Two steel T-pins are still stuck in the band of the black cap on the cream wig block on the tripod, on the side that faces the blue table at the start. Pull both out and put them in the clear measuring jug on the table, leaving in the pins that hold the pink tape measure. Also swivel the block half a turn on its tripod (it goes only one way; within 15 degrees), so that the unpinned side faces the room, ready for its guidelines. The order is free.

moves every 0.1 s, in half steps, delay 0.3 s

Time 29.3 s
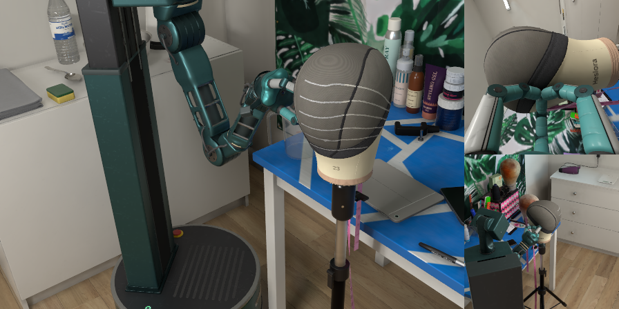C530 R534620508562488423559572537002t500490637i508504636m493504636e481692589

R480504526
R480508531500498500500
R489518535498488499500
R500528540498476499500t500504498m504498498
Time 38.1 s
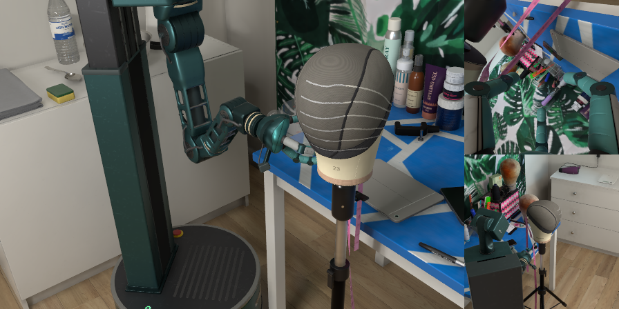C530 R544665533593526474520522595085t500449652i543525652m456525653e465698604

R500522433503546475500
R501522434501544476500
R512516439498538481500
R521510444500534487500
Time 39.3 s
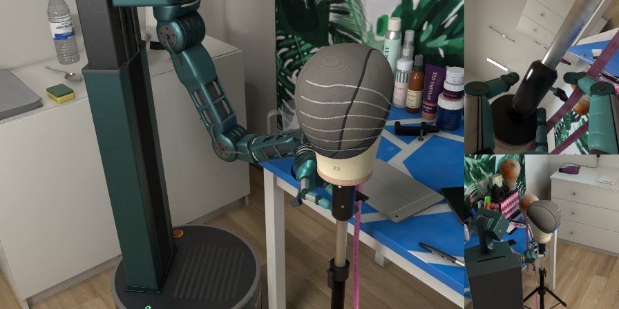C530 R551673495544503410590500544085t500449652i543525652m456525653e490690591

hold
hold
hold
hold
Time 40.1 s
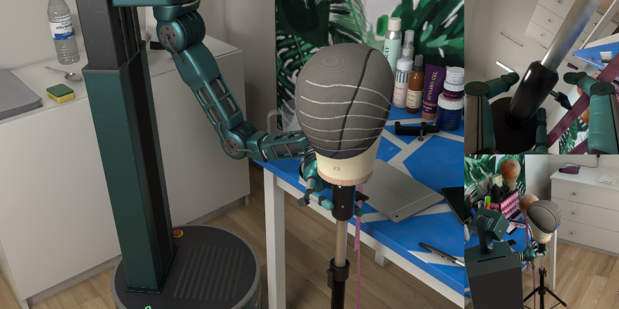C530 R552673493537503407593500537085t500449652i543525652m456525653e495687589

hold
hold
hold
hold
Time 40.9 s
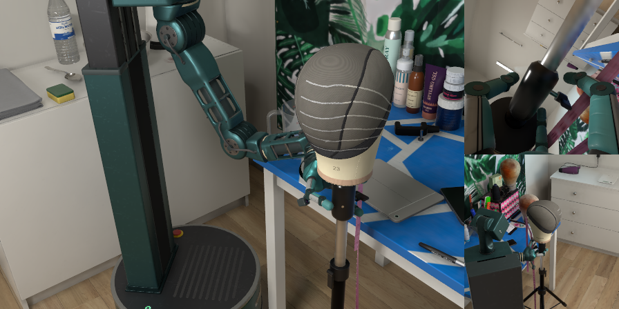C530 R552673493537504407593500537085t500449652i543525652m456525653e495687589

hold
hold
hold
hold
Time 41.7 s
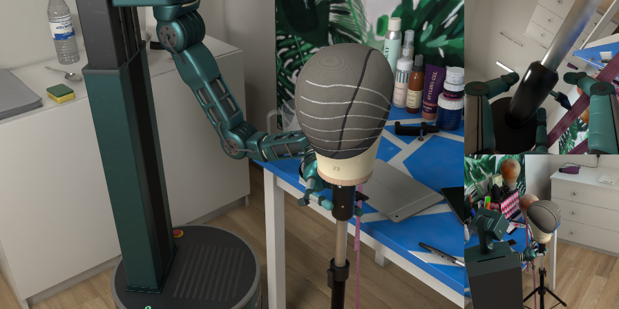C530 R552673493537504407593500537085t500449652i543525652m456525653e495687589

hold
hold
hold
hold
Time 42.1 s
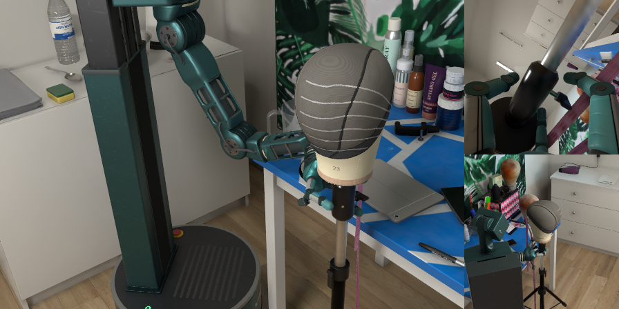C530 R552673493537504407593500537085t500449652i543525652m456525653e495687589

hold
hold
hold
hold
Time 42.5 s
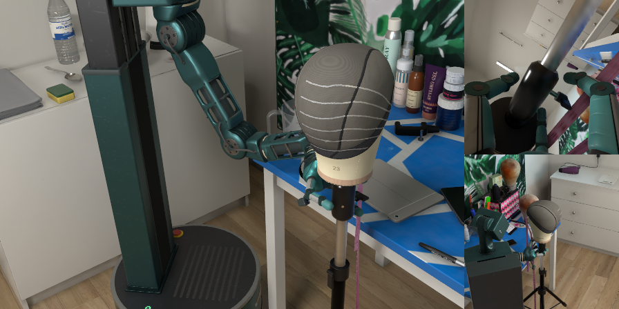C530 R552673493537504407593500537085t500449652i543525652m456525653e495687589

hold
hold
hold
hold
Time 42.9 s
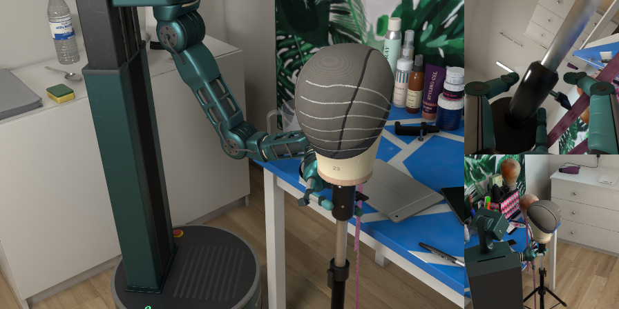C530 R552673493537504407593500537085t500449652i543525652m456525653e495687589

hold
hold
hold
hold
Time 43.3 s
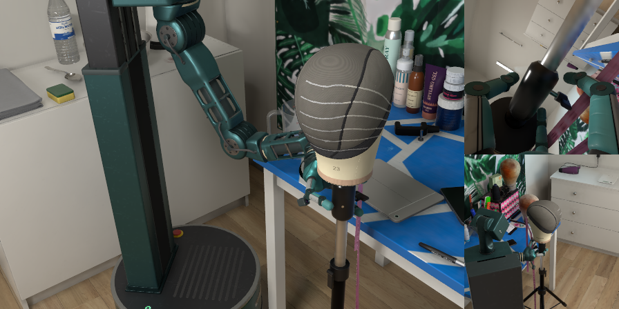C530 R552673493537504407593500537085t500449652i543525652m456525653e495687589

hold
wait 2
R496498500500502500500t500505501i496497500m504498500
R494496499499502502500t500511495i491495493m509495494
R496498500499496502500t500512492i490494491m510494492
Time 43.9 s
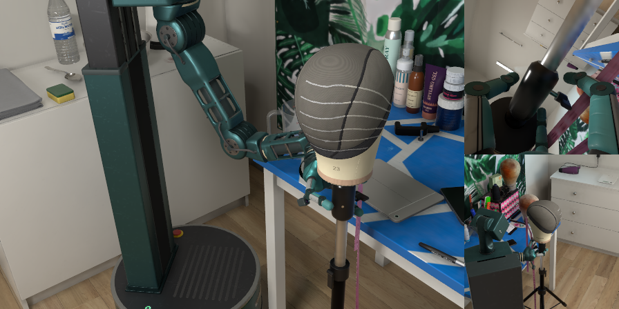C530 R552673493537504407593500537085t500449652i543525652m456525653e495687589

R497500501500488500500t500509491
R496500500500476500500t500500502i496498494m505497493
R495500502500466500500t500507498i494497499m505497499
R492500503500456500500t500513496i489494498m510494498
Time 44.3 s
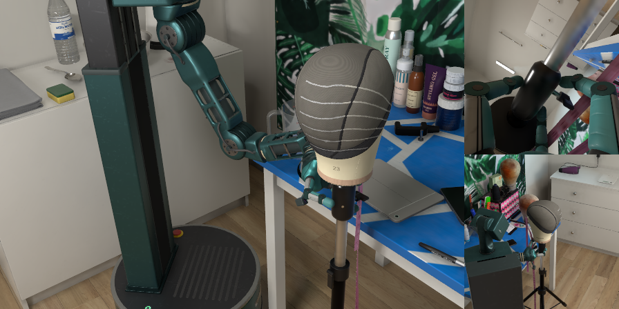C530 R552673493539504408592500539064t500458647i534520645m465520646e494688589

R491502500500450500500t500517492i486492496m514492497
R491502500500450500500i486492495
R491502500500454500500
R492500498500458500500
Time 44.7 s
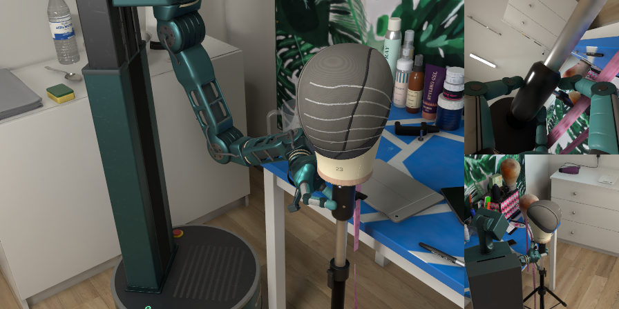C530 R551673493563504422578500563060t500458646i532518644m468519645e485692591

R492500498500462500500
R492500498500468500500
R493500496500470500500
R493500496500472500500
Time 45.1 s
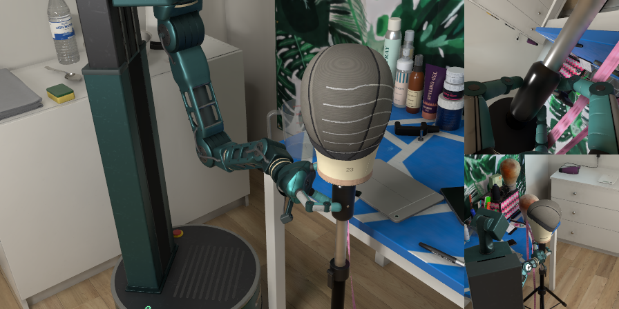C530 R551673494585504447553500585058t500458645i530517644m470517645e476694590

R491500496500472500500
R492500494500470500500
R492500494500468500500
R493500492500464500500
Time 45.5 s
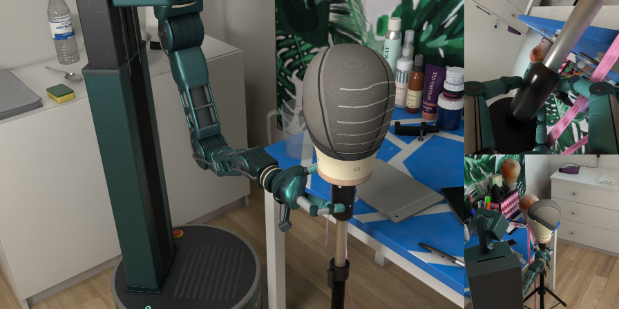C530 R550673495594504468532500595058t500458645i530517643m470517645e473693586

R493500492500458500500
R492500489500454500500
R493500488500452500500
R495500488500454500500
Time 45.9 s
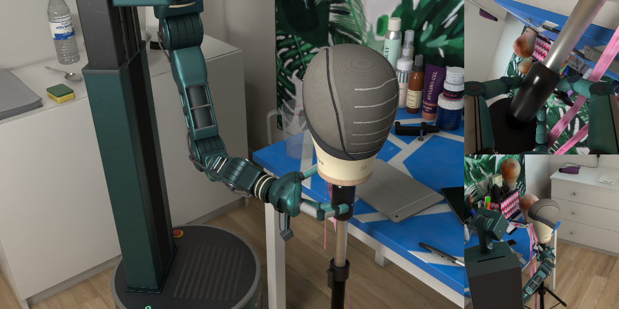C530 R550673495600504493507500600058t500458645i530517643m470518645e472690578

R495500488500460500500
R495500491500472500500
R497498492500484500500
R497498492500492500500
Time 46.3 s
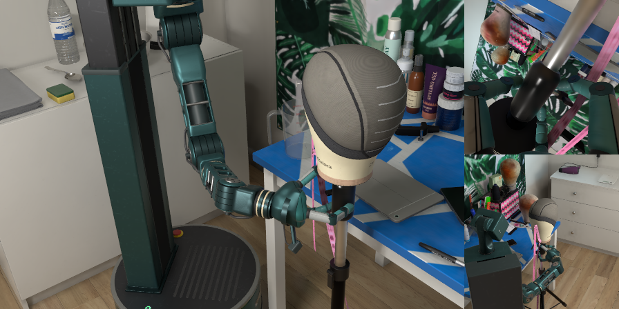C530 R548673495596504527473500596058t500458645i530517643m470518645e472680561

hold
hold
hold
hold
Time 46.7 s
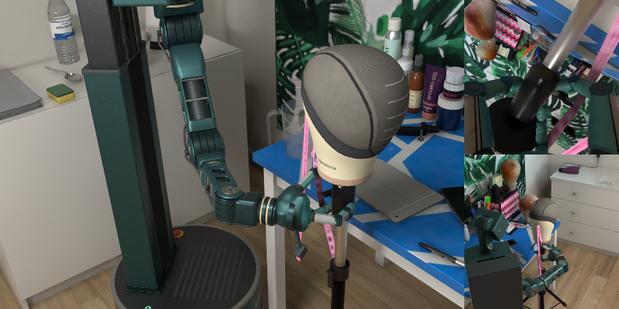C530 R548673495592504538462500592058t500458645i530517643m470518645e473672553

hold
Rm512493494
Rt500514497i491495498m509495497
Rt500507503i499499504m502499503
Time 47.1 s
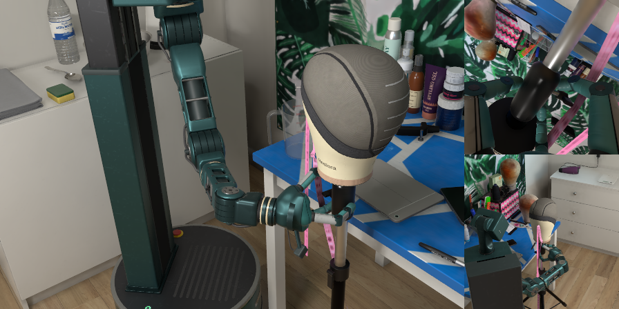C530 R548673495592504538462500592058t500458645i530517643m470518645e473672553

Rt500499506i506503507m494504507
Rt500498505i508505507m492505506
Rt500499504i509505506m492505505
Rt500499502i507504504m494503503
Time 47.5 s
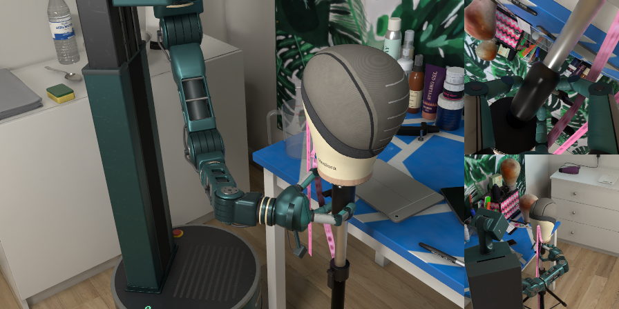C530 R547673494593504538462500593060t500457648i531518646m469518647e473672553

R502500501m498501501
R497500501500500500500t500500499i501500500m501499499
R490500497500502500500i498499499
R482500496500504500500i497498499
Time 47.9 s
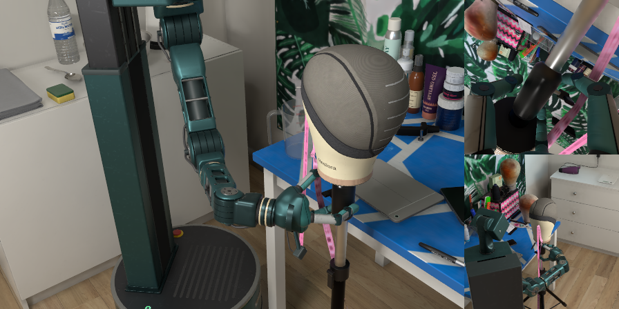C530 R548673493593504537462500593076t500455653i541524654m459524654e473672553

R467500490500508500500i498499499
R453500488500514500500
R438500485500522500500
R427498484500530500500
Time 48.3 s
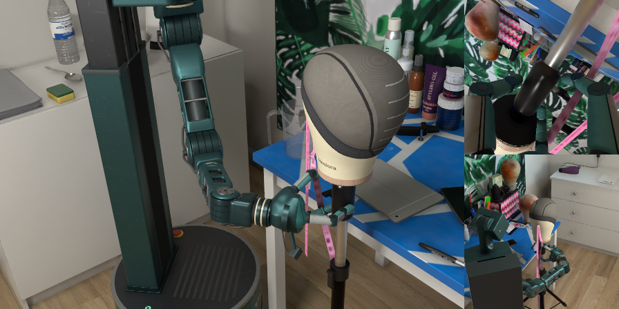C530 R546673493593504536464500593074t500456652i540523653m461523653e472673553

R427500491500538500500
R433502500499542502500
R447502521498542504500
R463500540498544504500
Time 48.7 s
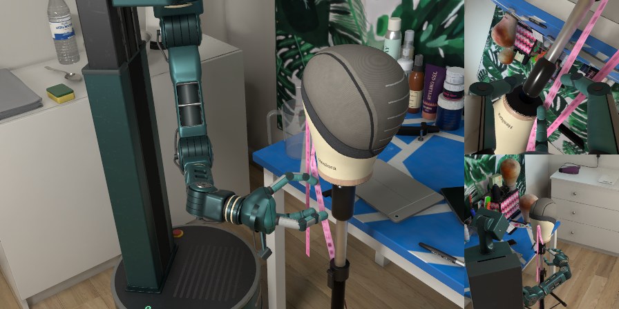C530 R533673489598504520479500598073t500456652i539522653m461523653e465680560

R477500551496546503500
R486500556494546504500
R493500550493540505500
R498500544492534507500
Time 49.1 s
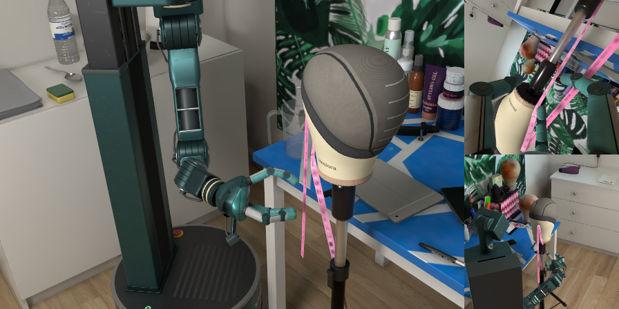C530 R520673494598507483517501598073t500456652i539522653m461523653e461692579

R505500536491528509500
R509502531491524509500
R514502527490522511500
R517504524489520513500
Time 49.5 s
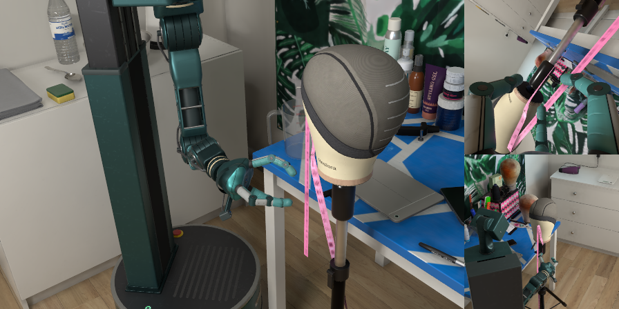C530 R518673503589510455545508589073t500456652i539522653m461523653e461698601

R518504522489520513500
R517504520490520511500
R520504519488520510500
R522504520486520511500
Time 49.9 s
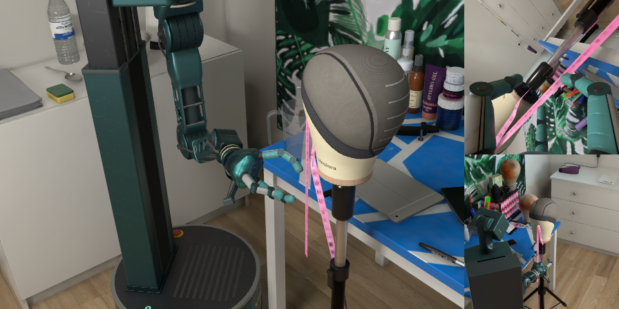C530 R521674509579514440557519580073t500456652i539522653m461523653e460699610

R522504520484520510500
R523506520481520511500
R527506522478522509500
R528506525473522509500
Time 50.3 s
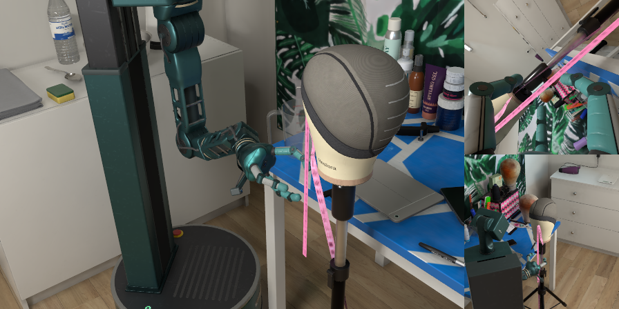C530 R526675513568514428566531568073t500456652i539522653m461523653e459699613

R523504520477516506500
R517502515485510504500
R509500509490506502500
hold
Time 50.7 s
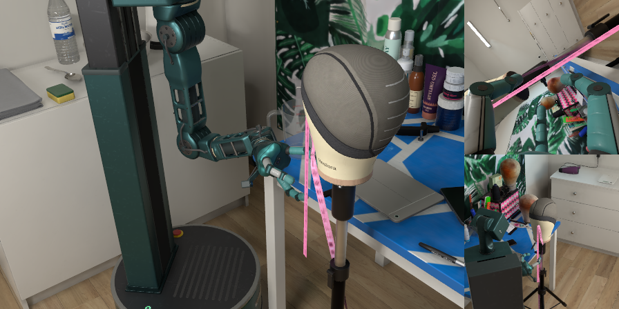C530 R531676518555505416573546550073t500456652i539522653m461523653e460699612

R500500500
hold
hold
hold
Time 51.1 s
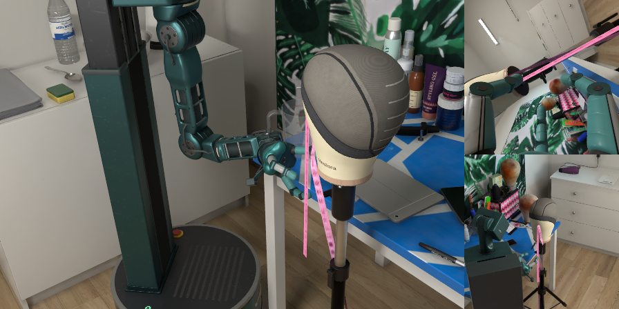C530 R533676519551500414574550545073t500456652i539522653m461523653e462699612

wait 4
R507500499500498500500t500504495i497498496m503498496
R514500498500494500500t500508490i492495489m508495489
R523500498501488498500t500511487i490494485m510494485
R529500494502484496500t500508494i498499499m502499499
R533500487502484496500t500504500i496498500m504498500
R530500479501488498500t500497501i498499495m502499495
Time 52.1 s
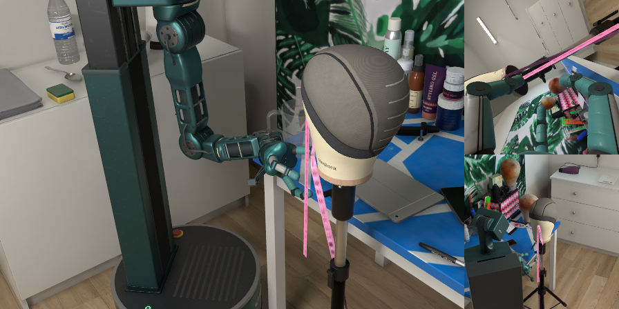C530 R534676519553500415573550546063t500460647i534520648m465520648e462699611

R523500471t500498497i498499493m502499493
R520500465502502501500t500501495i501501497m499500497
R513500464502508501500t500504498i498499500m503499500
R509498464500510500500t500499500i500500499m500500499
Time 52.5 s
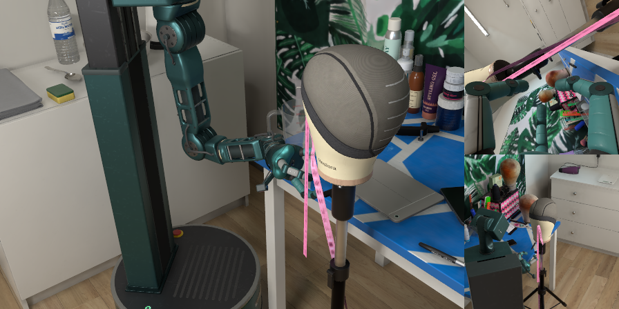C530 R540676517561500421570548554049t500468642i529517643m471517643e465699609

R505498467500512500500t500500501i499499499m501499499
R502500470500512500500t500504498i493496496m506496496
R503500475500508500500t500501498i501500500m499500500
R505500480500506500500
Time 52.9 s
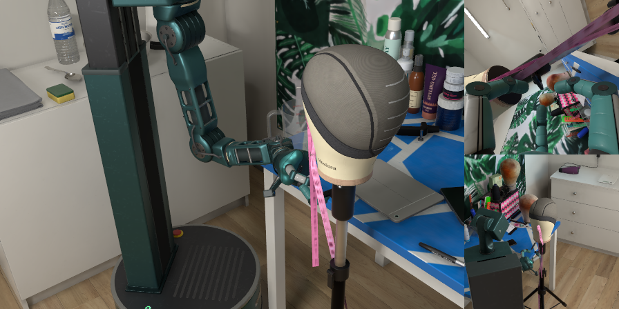C530 R544676509559500419571548552046t500468638i527516637m473515637e471697604

R506500487500506500500
R504500493
hold
hold
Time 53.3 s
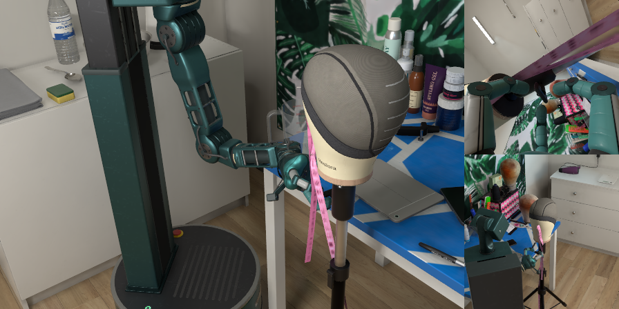C530 R545676503553500415575548547044t500469637i526515636m474515636e476696600

hold
hold
hold
hold
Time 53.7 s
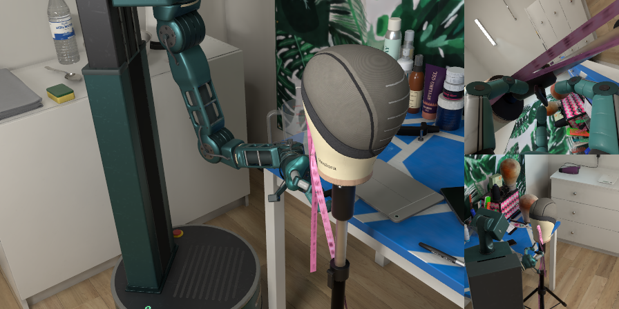C530 R545676502552500414575548545047t500468636i527516637m473516637e477696599

hold
hold
hold
hold
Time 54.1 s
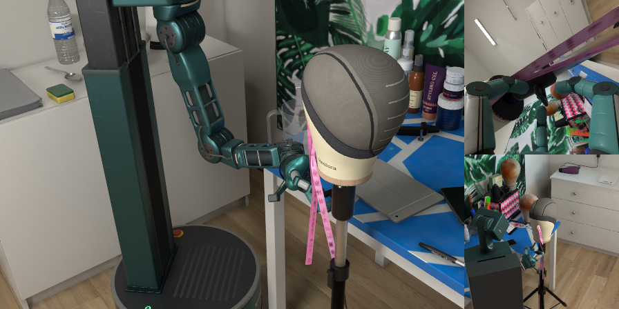C530 R545676502552500414575548545047t500468636i527516637m473516637e477696599

hold
hold
hold
hold
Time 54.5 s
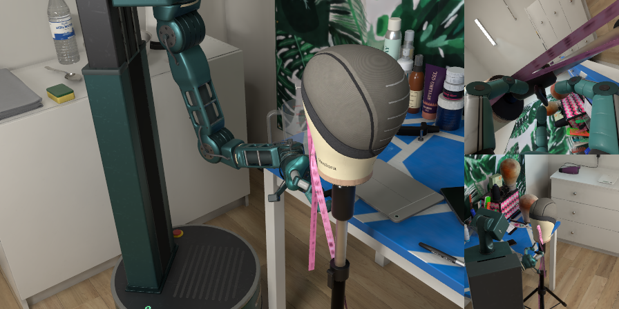C530 R545676502552500414575548545047t500468636i527516637m473516637e477696599

hold
hold
hold
hold
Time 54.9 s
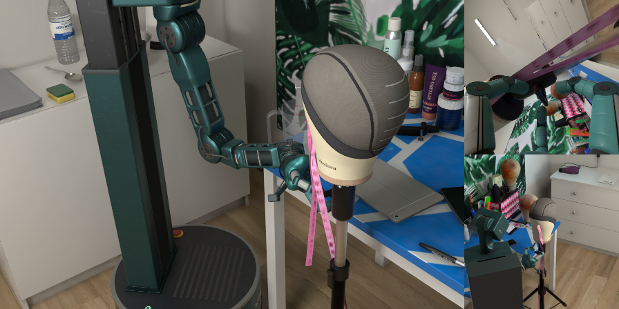C530 R545676502552500414575548545047t500468636i527516637m473516637e477696599

hold
hold
hold
hold
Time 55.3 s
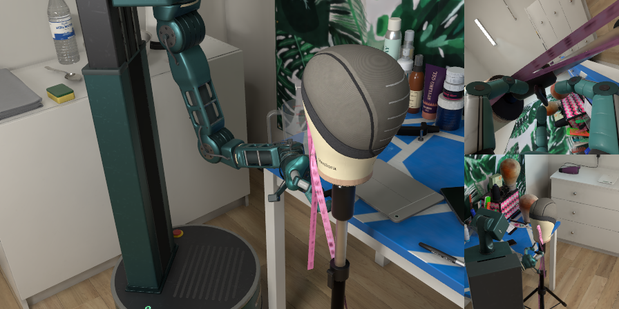C530 R545676502552500414575548545047t500468636i527516637m473516637e477696599

Rt500504500i495497500m505497500
hold
Rm505497500
Rt500505500i495497500m505497500
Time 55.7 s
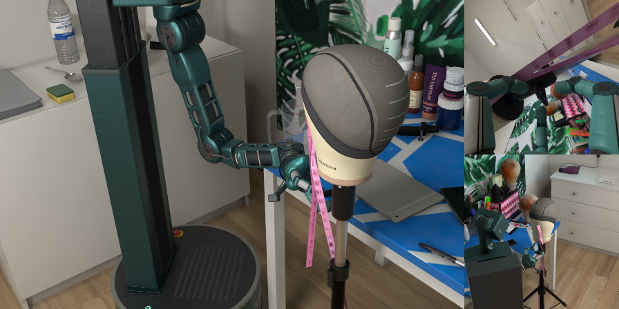C530 R545676502552500414575548545047t500468636i527516637m473516637e477696599

Rm505497500
Rt500504500i495497500m505497500
Rt500503500i495497500m500500499
Rt500503500i495497500
